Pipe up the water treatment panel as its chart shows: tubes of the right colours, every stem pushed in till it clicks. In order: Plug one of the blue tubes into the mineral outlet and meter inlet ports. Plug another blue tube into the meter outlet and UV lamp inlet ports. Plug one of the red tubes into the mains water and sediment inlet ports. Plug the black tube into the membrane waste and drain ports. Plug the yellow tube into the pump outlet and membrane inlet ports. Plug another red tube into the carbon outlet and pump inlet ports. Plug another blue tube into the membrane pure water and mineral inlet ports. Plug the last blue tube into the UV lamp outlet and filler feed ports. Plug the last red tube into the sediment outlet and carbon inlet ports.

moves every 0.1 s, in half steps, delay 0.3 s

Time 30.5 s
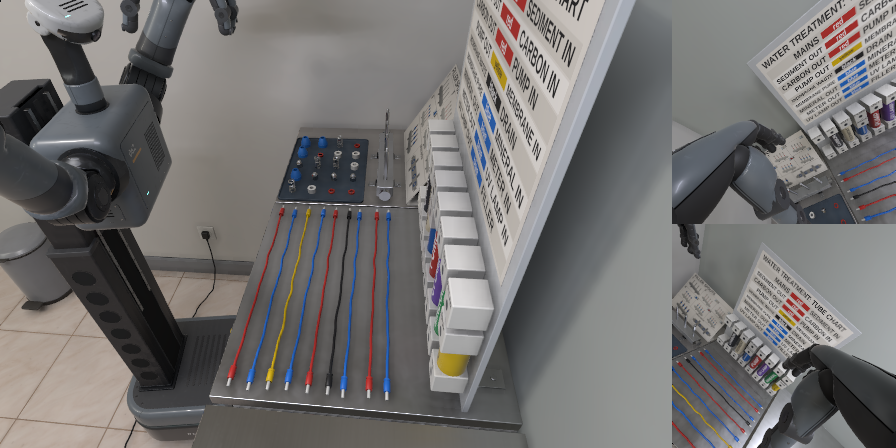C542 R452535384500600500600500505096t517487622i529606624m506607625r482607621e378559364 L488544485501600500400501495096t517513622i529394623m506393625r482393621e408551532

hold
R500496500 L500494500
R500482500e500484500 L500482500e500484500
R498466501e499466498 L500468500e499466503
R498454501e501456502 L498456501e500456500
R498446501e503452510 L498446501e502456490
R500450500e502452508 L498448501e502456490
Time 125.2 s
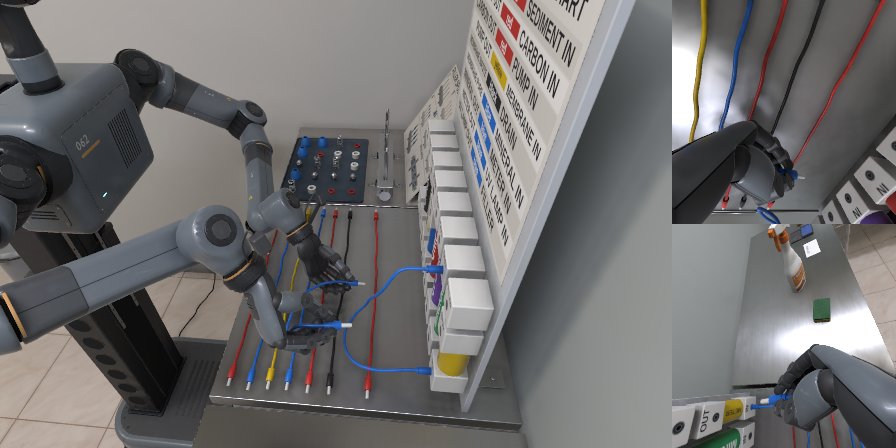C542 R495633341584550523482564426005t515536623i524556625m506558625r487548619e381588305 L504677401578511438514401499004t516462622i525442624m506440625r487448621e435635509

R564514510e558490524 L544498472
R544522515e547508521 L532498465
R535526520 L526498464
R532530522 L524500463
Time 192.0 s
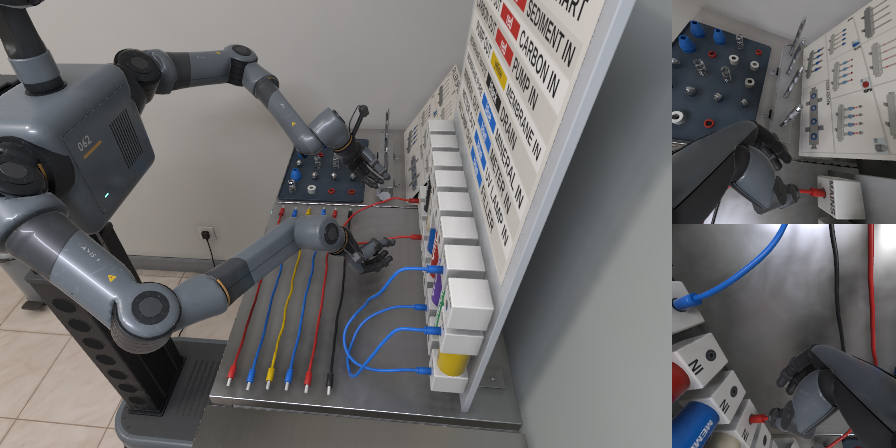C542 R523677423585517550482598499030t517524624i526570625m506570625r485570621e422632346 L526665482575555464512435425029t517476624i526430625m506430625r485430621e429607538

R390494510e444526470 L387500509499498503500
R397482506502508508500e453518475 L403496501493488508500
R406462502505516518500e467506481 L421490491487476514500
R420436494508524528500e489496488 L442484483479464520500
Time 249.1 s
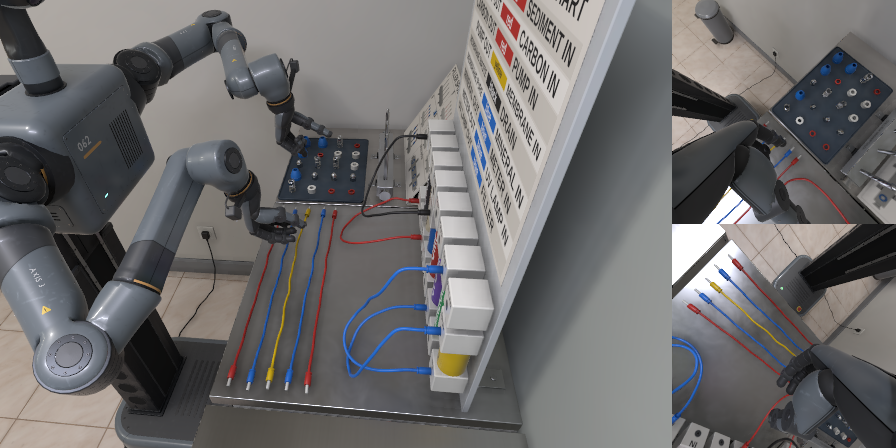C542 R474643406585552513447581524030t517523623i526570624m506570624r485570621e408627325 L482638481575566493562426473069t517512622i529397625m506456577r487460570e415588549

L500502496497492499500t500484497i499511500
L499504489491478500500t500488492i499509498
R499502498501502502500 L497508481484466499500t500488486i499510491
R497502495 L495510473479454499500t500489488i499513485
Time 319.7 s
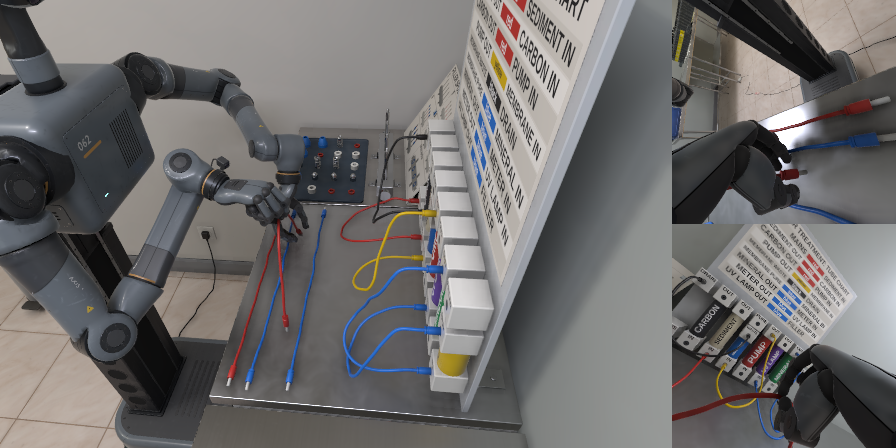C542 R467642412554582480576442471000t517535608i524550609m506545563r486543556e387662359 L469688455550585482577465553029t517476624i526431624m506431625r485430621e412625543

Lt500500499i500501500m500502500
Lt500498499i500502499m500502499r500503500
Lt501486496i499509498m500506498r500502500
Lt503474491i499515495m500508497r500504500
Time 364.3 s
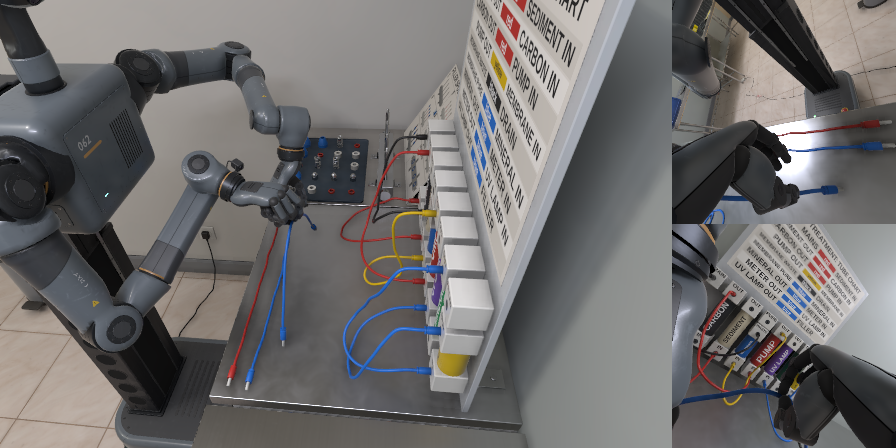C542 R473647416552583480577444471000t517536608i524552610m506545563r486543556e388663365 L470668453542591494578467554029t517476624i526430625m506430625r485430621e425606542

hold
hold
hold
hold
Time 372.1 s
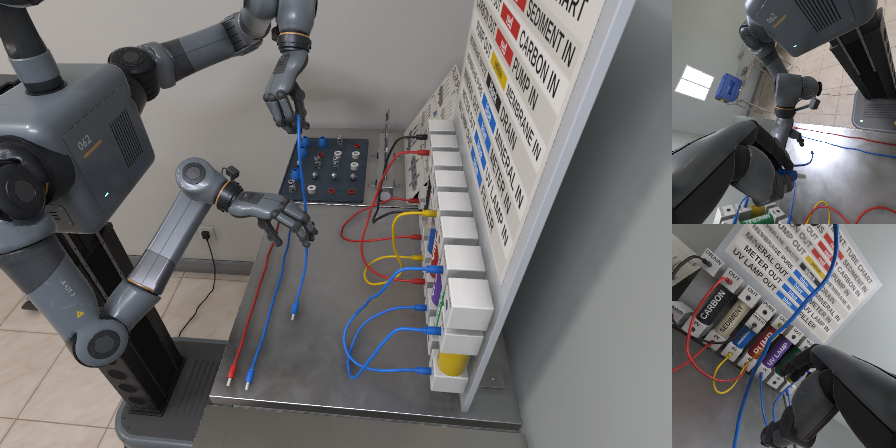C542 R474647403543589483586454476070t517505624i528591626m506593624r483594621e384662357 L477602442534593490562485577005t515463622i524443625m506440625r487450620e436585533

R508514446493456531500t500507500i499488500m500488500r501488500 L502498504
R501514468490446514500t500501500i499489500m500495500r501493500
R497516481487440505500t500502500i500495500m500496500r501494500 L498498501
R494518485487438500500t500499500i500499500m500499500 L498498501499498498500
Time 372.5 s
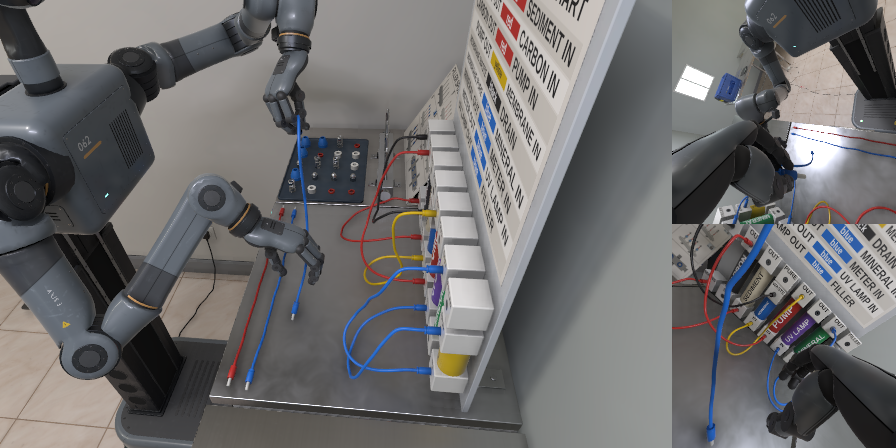C542 R476651384509599491600491498042t517520624i527581625m506578624r484580621e388659350 L477602441534593490562485577005t515463622i524443625m506440625r487450620e436585533

R495518487487438498500t500506499i500498500m500497500 L501498502
R496518488487438498500t500501500m500499500 L502498504
R495518487487438498500t500505499i500497500m500499500 L502498504498500501500
R495516487487436498500t500498500i500499500 L502498504
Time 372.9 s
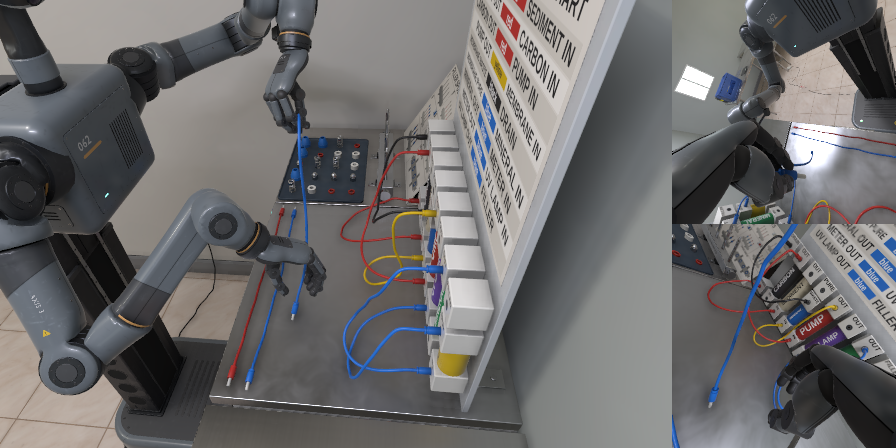C542 R476654378507598484591500541032t517523624i526572625m506571624r485571621e385656341 L477602442535593490561485578005t515463622i524443625m506440625r487450620e436585533

R493518490486436498500
R492518493486438498500 L499496503499500498500
R488518506488438499500e508484485
R482518521488438499500 L501498502
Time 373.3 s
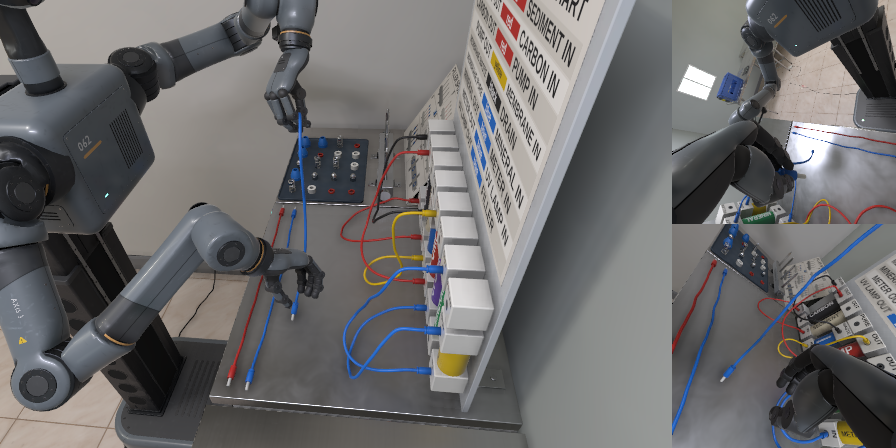C542 R475658375518596480562505579026t517526623i526569625m506569624r485570621e382651333 L478601442535593489561486578005t515463622i524443625m506440625r487450620e435585533

R476518537486436498500
R474520545486436498500 L501498502498500501500
R472520546487438500500 L499498503
R472520546487438500500
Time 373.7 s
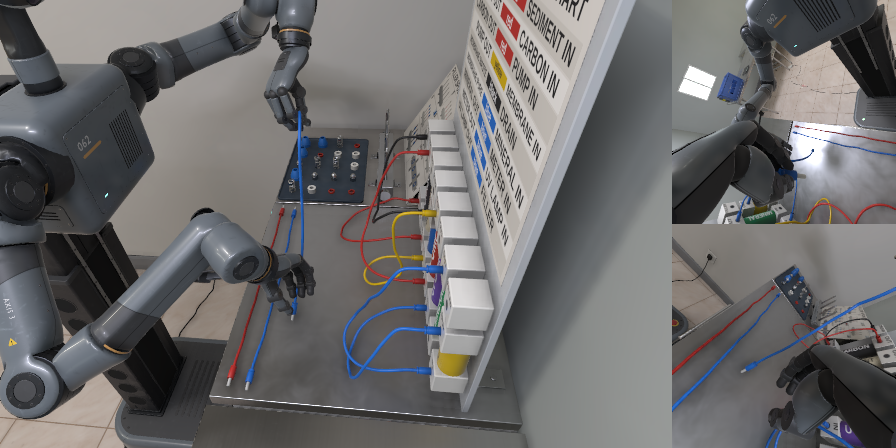C542 R473662377529594482519513597029t517524623i526569625m506569624r485570621e384647329 L478601443535593489561486578005t515463622i524443625m506440625r487450620e435585534

R473520548488438499500e531494508
R474520545488438499500e531496511 L501500502
R477516539488448499500
R483512529490460498500
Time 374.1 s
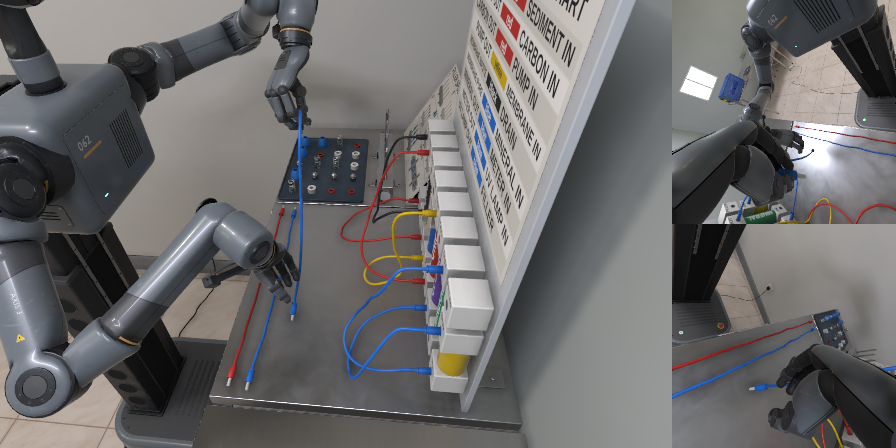C542 R467667387537592487471524593029t517524623i526569625m506569624r485570621e389644327 L478601443535593488561487578005t515463622i524443625m506440625r487450620e435585534

R490506519496474500500
R495502507
R498502501500498500500
hold
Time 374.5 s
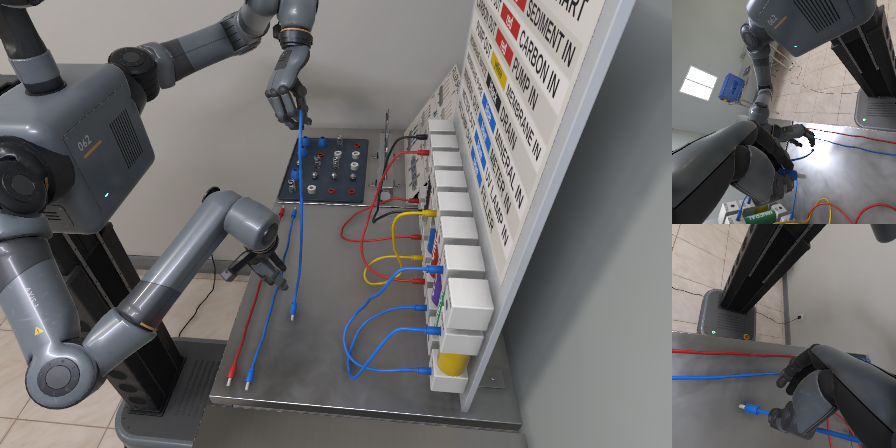C542 R463670396542591495438532572029t517524623i526569625m506569624r485570621e395642329 L478601443535593488561487578005t515463622i524443625m506440625r487450620e435585534

R500500500
hold
hold
R502504499501500502500
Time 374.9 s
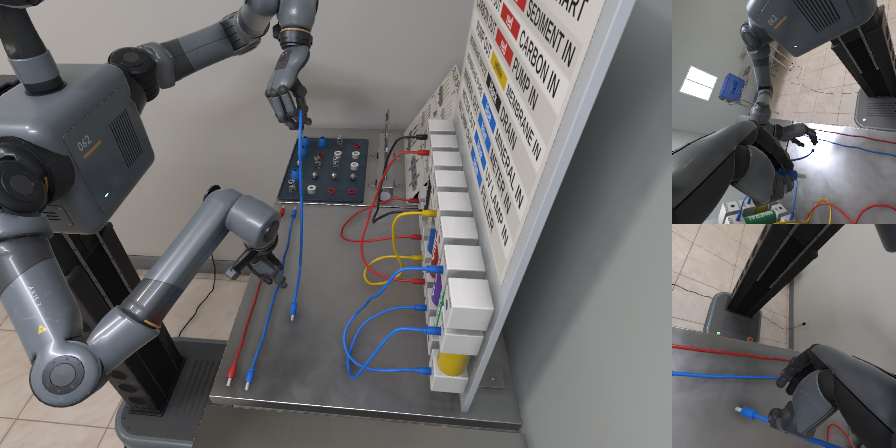C542 R462671397542591497435532568029t517524623i526569625m506569624r485570621e396642330 L478601443535593488561487578005t515463622i524443625m506440625r487450620e435585534

R506514495502502504500
R519534488502504508500
R527552483502506512500
R527554486501504511500
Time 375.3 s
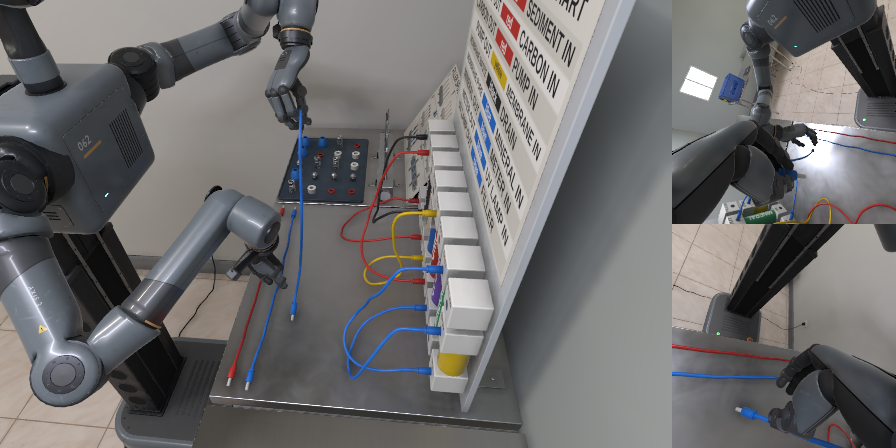C542 R462672397541591497435532569029t517524623i526569625m506569624r485570621e396642330 L478601443535593488561487578005t515463622i524443625m506440625r487450620e435585534

R520546492500502504500
R516538496
R510530497500502500500
R504518500
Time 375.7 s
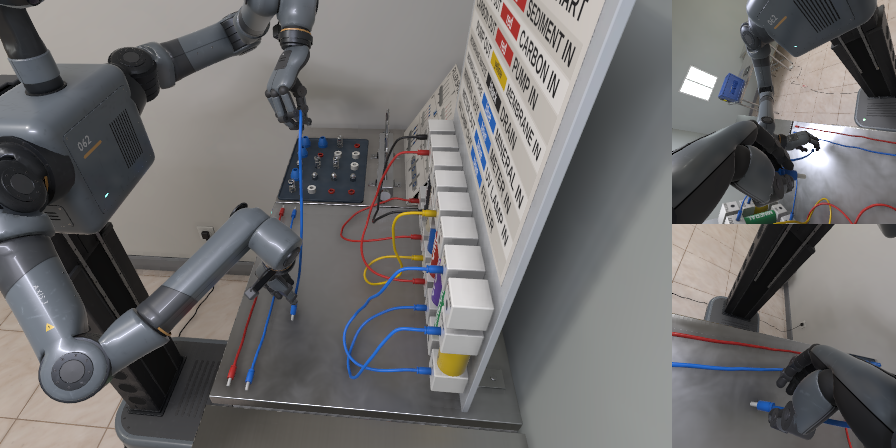C542 R468682394534594497435526571029t517524623i526569625m506569624r485570621e398643332 L478601443535593488561487578005t515463622i524443625m506440625r487450620e435585534

R503510501
hold
hold
hold
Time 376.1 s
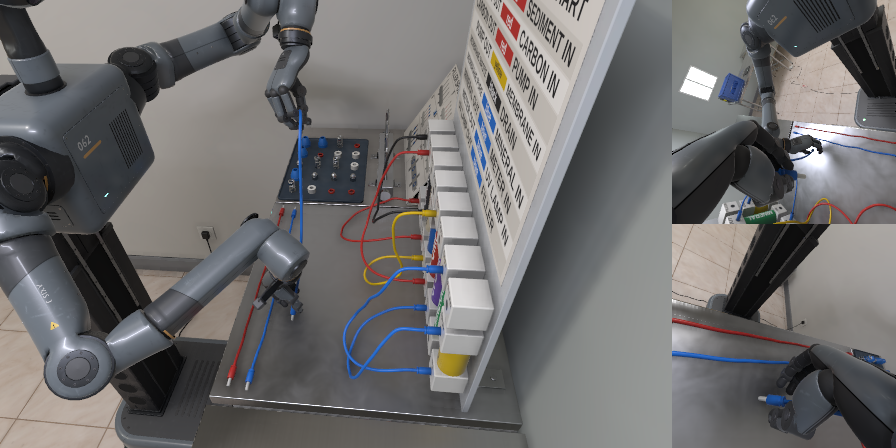C542 R470688393534594497435526572029t517524623i526569625m506569624r485570621e398644333 L478601443535593488561487578005t515463622i524443625m506440625r487450620e435585534

hold
Rt500502500i500497500m500497500r500496500
Rt500508500i499492500m500492500r501491500
Rt500511500i499489500m500489500r501489500
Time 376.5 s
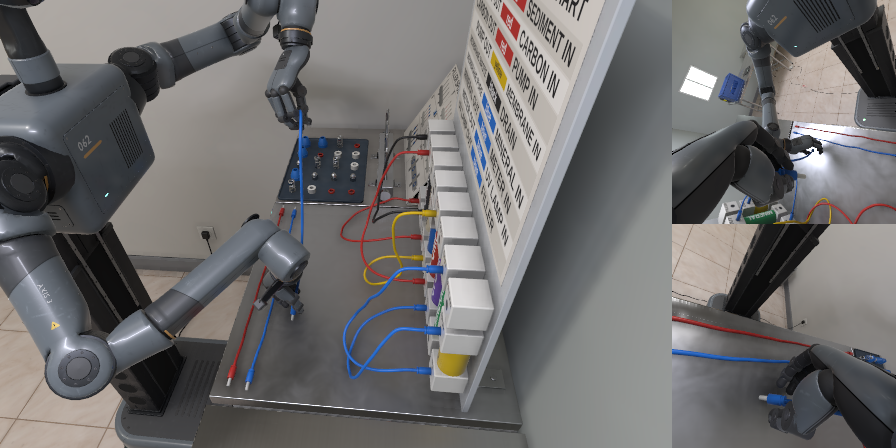C542 R470688393534594496435526572029t517524623i526569625m506569624r485570621e398644334 L478601443535593488561487578005t515463622i524443625m506440625r487450620e435585534

Rt500503500i500498500m500499500r500494499
Rt501512497i499493498m500497499r500496499
Rt500503500i500497500m500496500
Rt500498500i500499500m500498500r500498500
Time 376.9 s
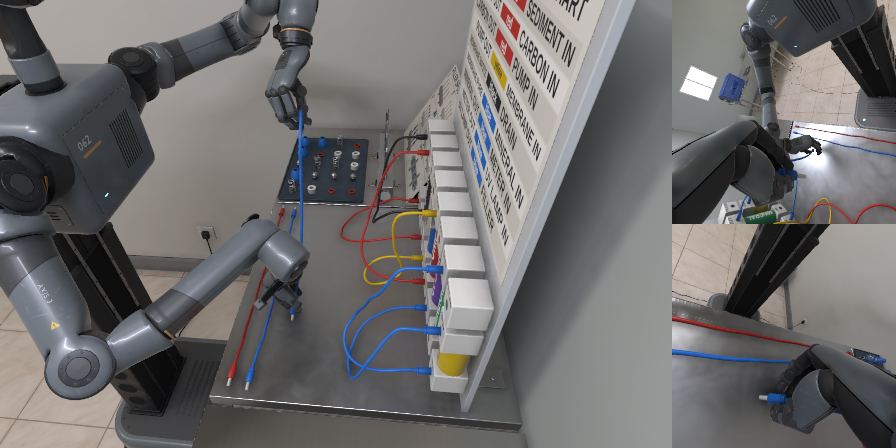C542 R470688393534594496435526572012t517532624i525560625m506561625r486560621e398644333 L478601443535593488561487578005t515463622i524443625m506440625r487450620e435585534

Rt501508497i499493497m500499499r500498500
Rt503522491i499488495m500497497
Rt504528488i499485494m500494497
Rt504525489i499484493
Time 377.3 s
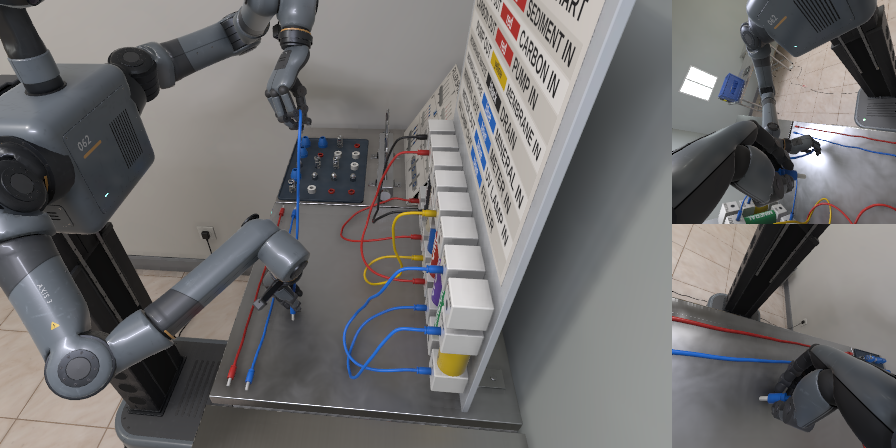C542 R470688393534594496435526572010t517533623i525559625m506559624r486558621e398644333 L478601443535593488561487578005t515463622i524443625m506440625r487450620e435585534

Rt505524489i499482492m500492497r500498500
Rt505524489i498481492
hold
Rt505518493i499484494m500494498
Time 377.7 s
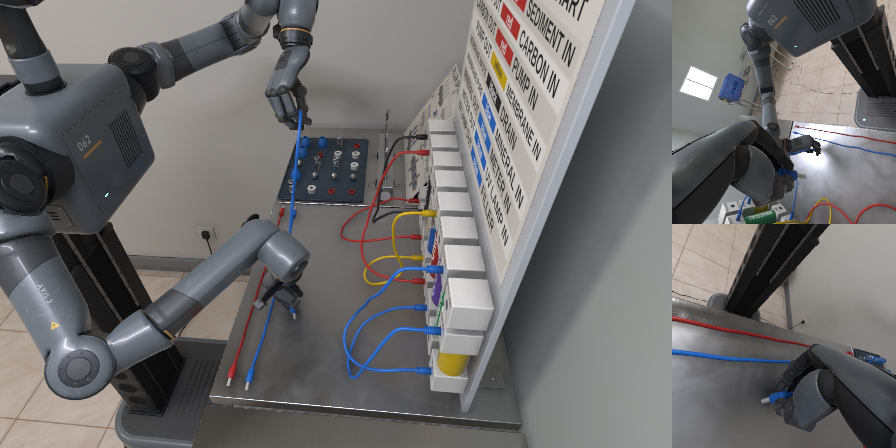C542 R470688393534594496435526572004t516539621i525559624m506559624r487556621e398644333 L478601443535593488561487578005t515463622i524443625m506440625r487450620e435585534

Rt504514495i499486495m500496498
Rt504513496i499487495
Rt504512497i499488496
R499498498t504511496i499489496m500497499 L499500498501500497500
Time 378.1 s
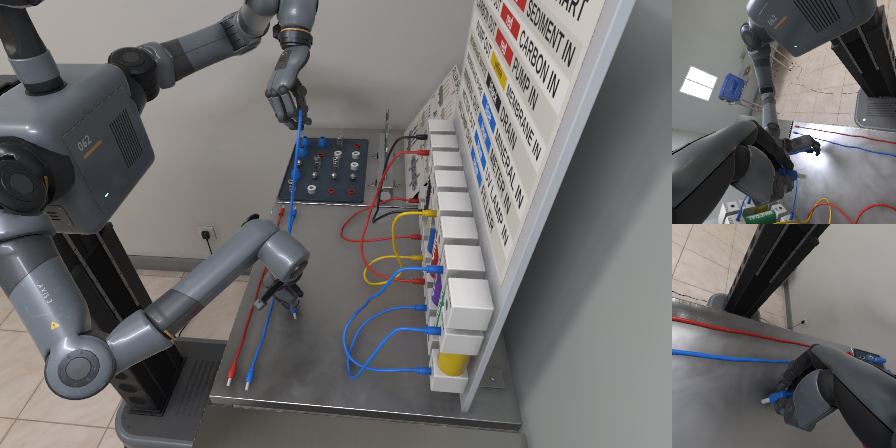C542 R470688393534594496435526572004t516538622i525559625m506558624r487555621e398644333 L478601443535593488561487578005t515463622i524443625m506440625r487450620e435585534

R499492498t504511496 L501502497502504495500
R500474500500498500500m500498499 L504506498504512491500
R501454497497496499500 L505512497509520482500e503494496
R503444489492488493500t503510497i499490496 L507520496512528471500
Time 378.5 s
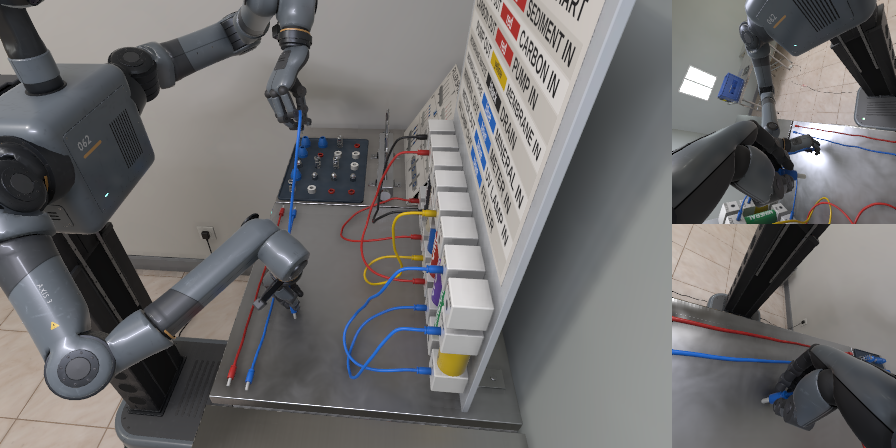C542 R470688393534594496435526572005t517537622i525559625m506557624r487555621e398644333 L478601443536593489561486578005t515463622i524443625m506440625r487450620e435585534

R503442480487476484500 L509524495516536465500
R507448469482464478500t502512496i499490497m500497499r500499500 L509526495519540463500
R510460463476456472500 L509526495520540460500
R510464459473452469500 L512528496518540461500
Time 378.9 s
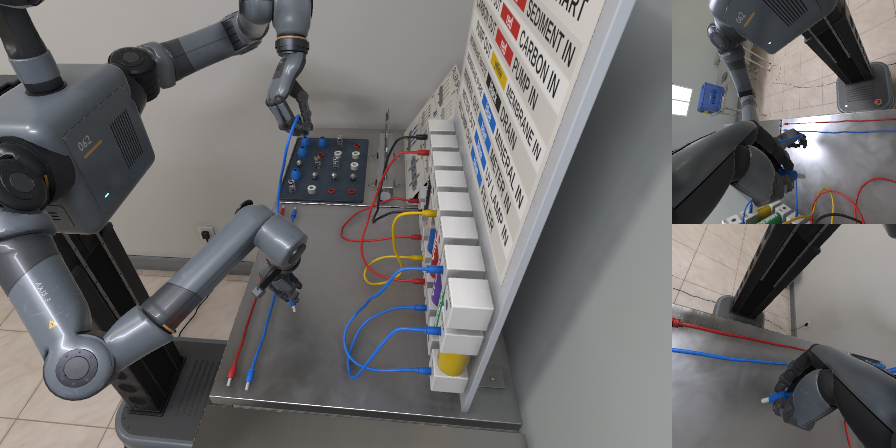C542 R470679392536593495433529568005t517537622i525559625m506557624r487555621e400641332 L480603443547588488569473567005t515463622i524443625m506440625r487450620e435585533

R509466457473452469500t502513496i499489497r500499500e489470470 L512528496518540461500
R509464457473452469500 L512528496518540461500
R509466457471452470500t502515495i499488496m500496499 L512526498518540461500
R511466456473452469500t502512496i499489496r500499500 L512528498518540461500
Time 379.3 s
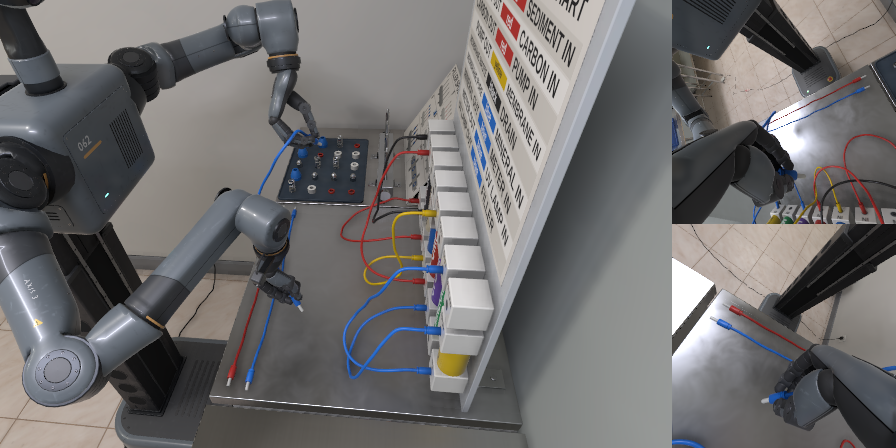C542 R473668383559581496424557533005t516537622i525559625m506557624r487554621e401634325 L484610441568571481572440536005t515463622i524443625m506440625r487450620e436587532

R513466455473450469500 L512528498517540459500
R513468455474452471500r500499500 L515528499517540459500
R518470457474454471500 L515526499518540461500e482504518
R534480462478462475500 L520526499517538464500e484508517
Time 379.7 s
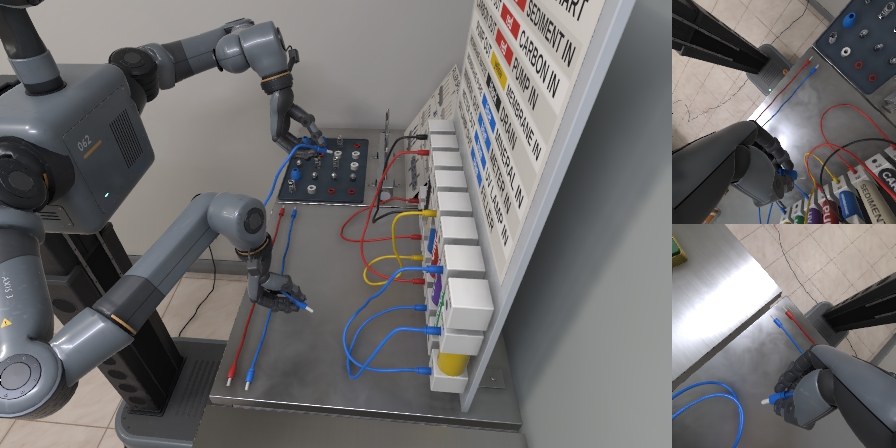C542 R476660374576565506436576492004t516538623i525559625m506557625r487553621e396626317 L487615440579552467556418505005t515463622i524443625m506440625r487450620e435589534

R551492469484472481500t503514496i499489496e489488492 L528524497516534467500e489514513
R577510478490484489500 L548520497512526476500
R595526484t503516495i499487496m500495498 L571512494505516484500
R598534485500498500500t503518493i499486495m500494497 L591506493503506492500
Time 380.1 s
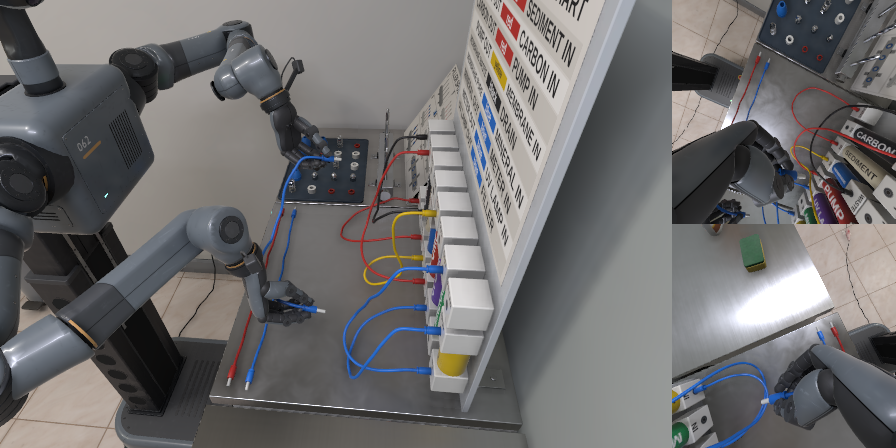C542 R482654365583551521460582460004t516537623i525559625m506558625r487552621e387617310 L491620439579534449528406480005t515463622i524443625m506440625r487450620e432591538

R590536482 L599502491501502497500
R577534478i499485494 L597498488
R562534477t504518493 L587500486
R553534486 L570502479
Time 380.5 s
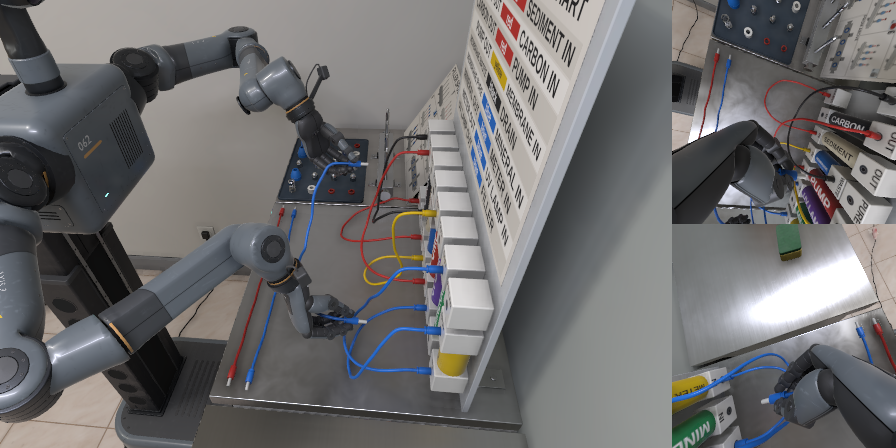C542 R500658362584549524464582455004t515538623i525559626m506558625r487552621e396620314 L505622437576529442515405473005t515463622i524443625m506440625r487450620e434594535

R548532497 L552504475
R542530512 L538506469
R536526522 L527510466
R530526527 L522510464
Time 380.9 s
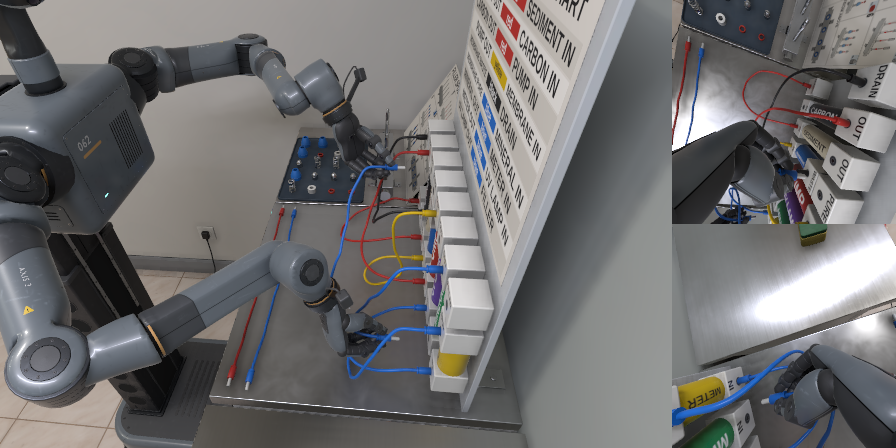C542 R516667357584549524465582455004t515538623i525559625m506557625r487552621e404623320 L525623433576529442515405473005t515463622i524443625m506440625r487450620e441596526

R528524528 L520508465
R525520523 L517506471
R521514518t504516494i499487495m500495498 L511506478
R511510512t503514495i499488496 L505504488
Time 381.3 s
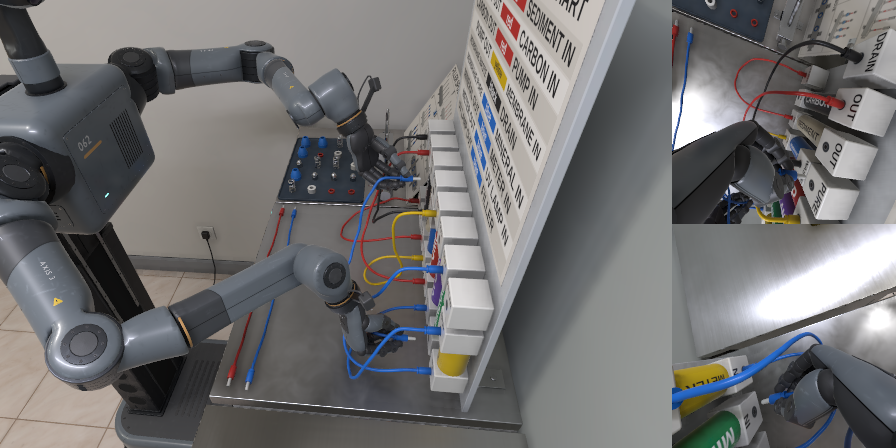C542 R524673361584549524464582456004t515538623i525559625m506557625r487552621e411625327 L532625425576529442515405473005t515463622i524443625m506440625r487450620e446598517

Rt503512496i499489496m500496498 L502500495
hold
hold
R500500500
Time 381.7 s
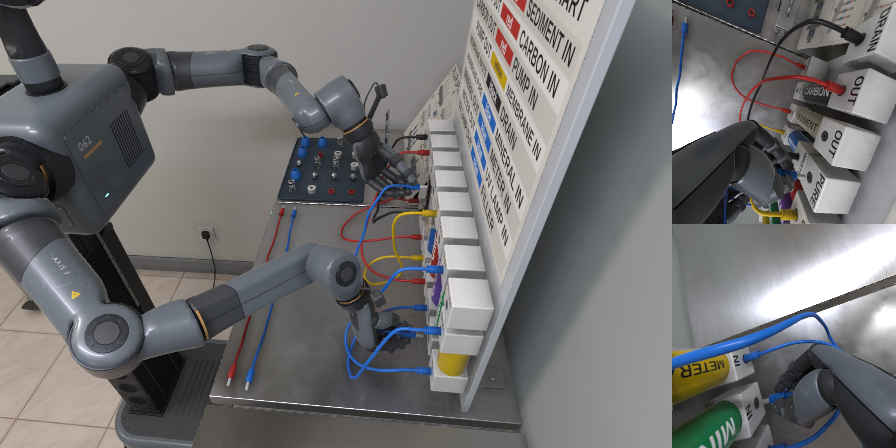C542 R528676365584549524464582456004t515538623i525559625m506558625r487552621e415627332 L534626421576529442516405473005t515463622i524443625m506440625r487450620e449598511

hold
hold
hold
R502502499499500498500 L502502499
R506506499500500496500 L505504497499500498500
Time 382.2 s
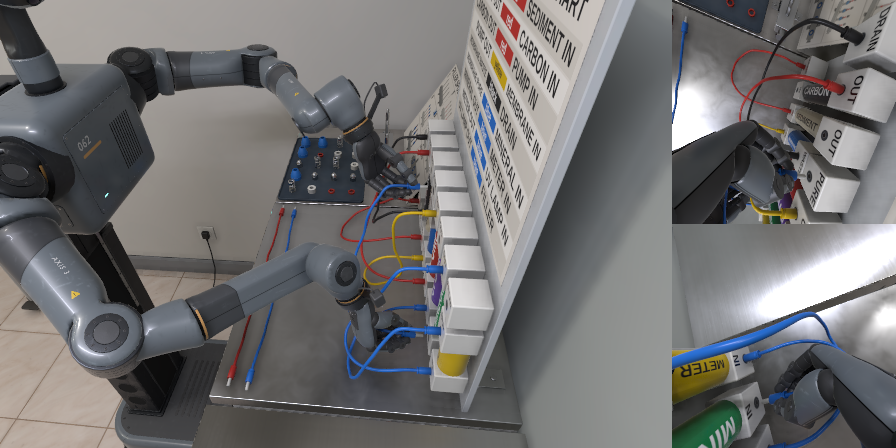C542 R528676365584549524464582456004t516538623i525559625m506557625r487552621e416627332 L534626421576529442515405473005t515463622i524443625m506440625r487450620e449598511

R512510501500500496500 L511508494
R513510500499500494500 L515510494501500497500
R513506500 L515508494
R511504499 L512504496
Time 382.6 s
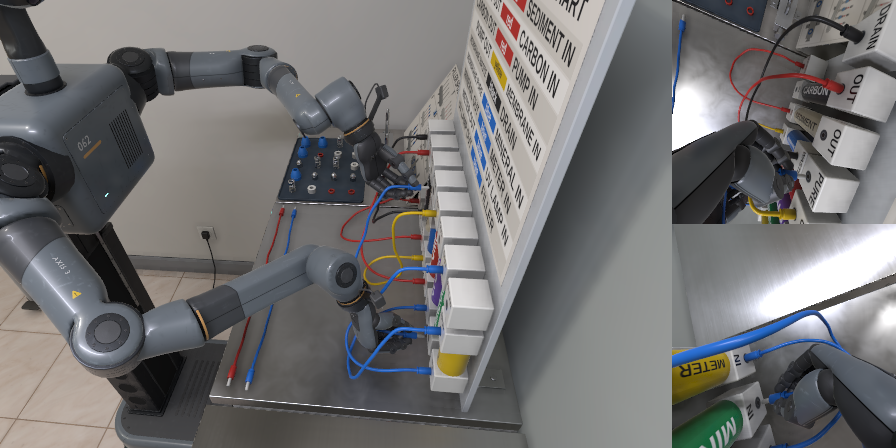C542 R529677365585548524466583456004t516538623i525559625m506557625r487552621e416627333 L535627420576528442515405474005t515463622i524443625m506440625r487450620e449599511

R511498499t503514495 L508500498
R513500500t504515494i499487495m500495498 L508500498
Rt504517493i499486495
Rt504518493i499485494 L506502499
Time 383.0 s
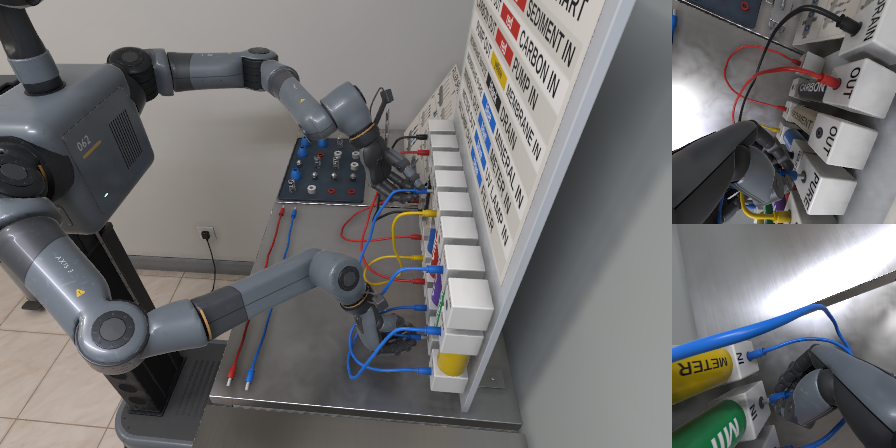C542 R531678365586546524468583455004t515538623i525559625m506558624r487552621e416628334 L538628419577527442514405473005t515463622i524443625m506440625r487450620e450599508

Rm500494497
hold
hold
L509502500t505474489i499517493m500509496r500501500
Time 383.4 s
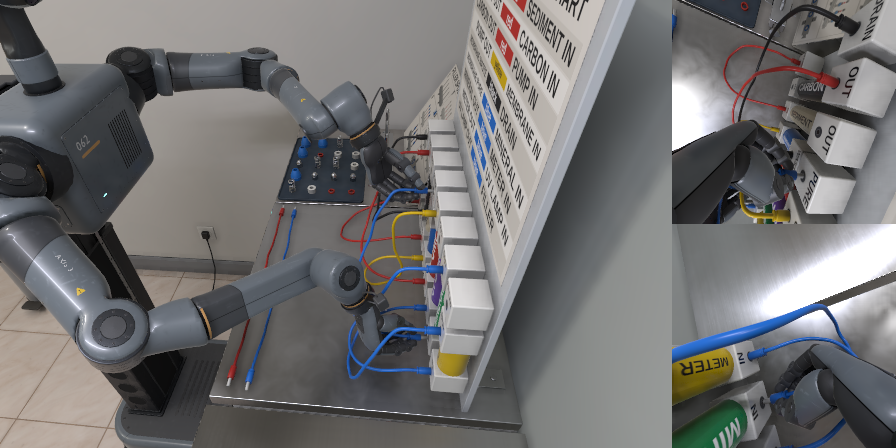C542 R531678365586546523467583455003t515539622i525559625m506558625r487552621e417628335 L538628419577527442514405473005t515463622i524443625m506441625r487450620e450599508

L512502498t505472487i499518492m500510495
L514502497i498519492
L515504499t506472487r500501500
L515504499
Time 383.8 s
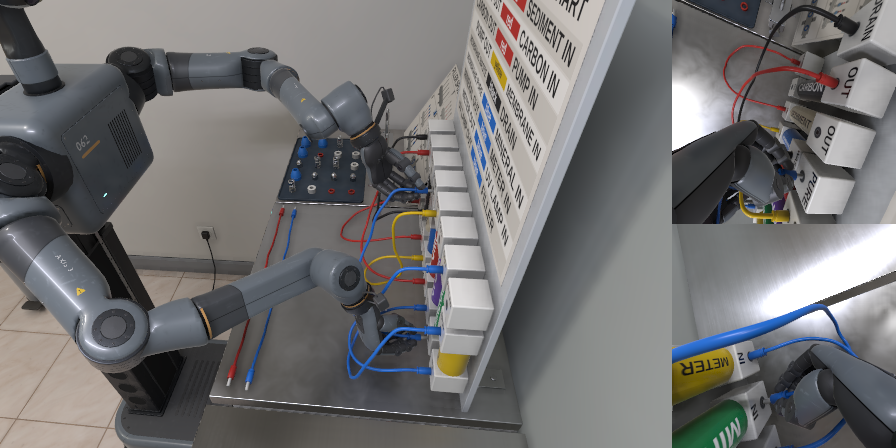C542 R531678365586546523467583455003t514539622i525559625m506557624r487552621e417628335 L538628419577527442514405473004t515462622i524443625m506440625r487450620e450599508

Rt506517494m500494498
hold
Lm500511496r500501499
hold
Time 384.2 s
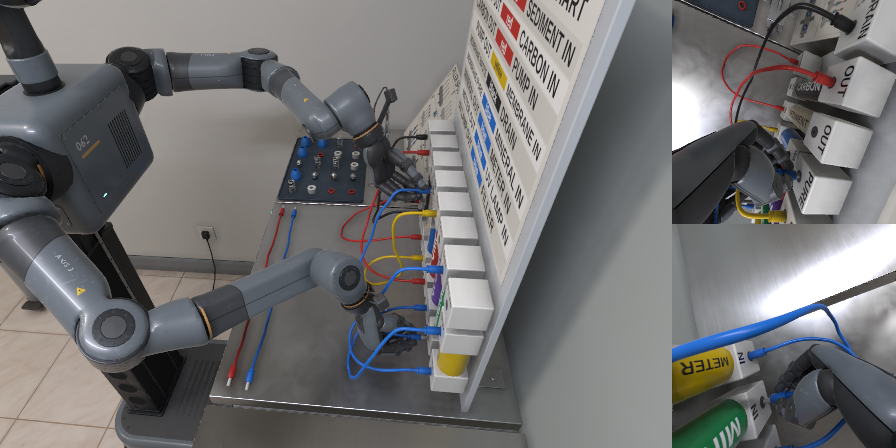C542 R531678365586546523467583455003t515539622i525559625m506557624r487552621e417628335 L539628419577527442514405473004t514462622i524443625m506440625r487451620e450599507

hold
R507502501
R504502500
R500500500
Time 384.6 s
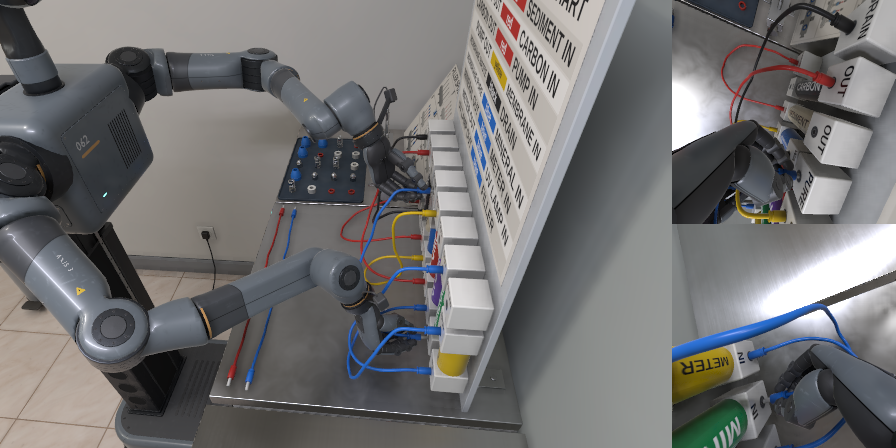C542 R531678365586546523468583455003t515538623i525559625m506557625r487552621e417628335 L539628419577527442514405473004t514462622i524443625m506440625r487452619e450599507

R496498500
R502500499t504515494i499487495m500496498
R510500497t504512496i499489496m500497498
R511500499
